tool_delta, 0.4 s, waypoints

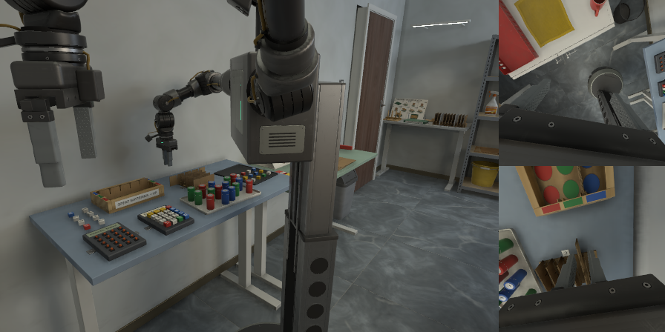R -391 420 1401, 0 100 0, -76 0 66, 22. L -227 111 375, 0 100 0, -18 0 98, 110. Base. Camera 545, 0 30 96, 100 -1 0

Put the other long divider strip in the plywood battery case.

R406489514501500499500 L500500500 B500500500
